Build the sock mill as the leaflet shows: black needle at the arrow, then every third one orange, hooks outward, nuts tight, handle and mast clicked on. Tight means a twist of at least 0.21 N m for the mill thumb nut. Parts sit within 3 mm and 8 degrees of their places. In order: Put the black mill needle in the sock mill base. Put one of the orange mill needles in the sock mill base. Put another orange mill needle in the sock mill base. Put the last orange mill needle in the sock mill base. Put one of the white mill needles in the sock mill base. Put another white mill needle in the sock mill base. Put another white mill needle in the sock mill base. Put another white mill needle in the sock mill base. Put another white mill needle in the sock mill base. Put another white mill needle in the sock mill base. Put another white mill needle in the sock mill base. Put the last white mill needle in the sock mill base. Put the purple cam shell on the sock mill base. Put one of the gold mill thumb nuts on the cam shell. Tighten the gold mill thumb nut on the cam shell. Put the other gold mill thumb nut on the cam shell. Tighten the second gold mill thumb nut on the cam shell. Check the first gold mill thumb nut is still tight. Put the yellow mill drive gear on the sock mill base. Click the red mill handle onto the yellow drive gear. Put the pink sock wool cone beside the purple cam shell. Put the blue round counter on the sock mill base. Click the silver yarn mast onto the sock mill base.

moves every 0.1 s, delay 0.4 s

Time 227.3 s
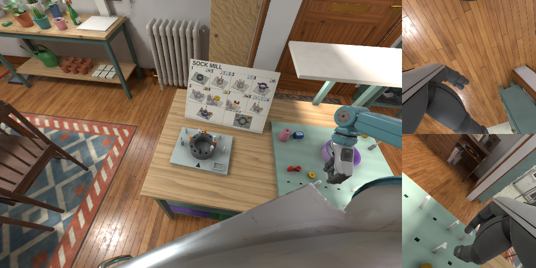C554 R617650315500600499484499401016t515525625i515569625m506543574e623565282 L439696133516524404518404478096t515512623i521394624m504394625e445591162 E479554

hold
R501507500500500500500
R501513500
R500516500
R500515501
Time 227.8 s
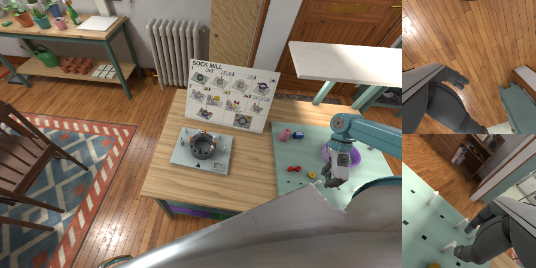C554 R618655315500600500485500401016t515525625i515569625m506543574e621570282 L439696133516524404518404478096t515512623i521394624m504394625e445591162 E479554

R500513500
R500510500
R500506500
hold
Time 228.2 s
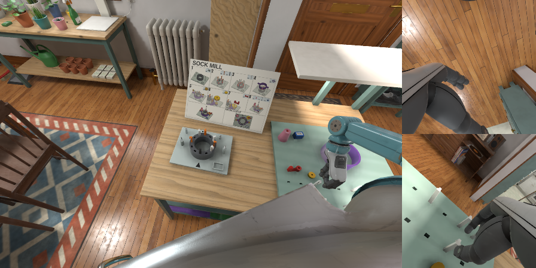C554 R619660315500600500485500401016t515525625i515569625m506543574e619573282 L439696133516524404518404479096t515512623i521394624m504394625e445591162 E479554

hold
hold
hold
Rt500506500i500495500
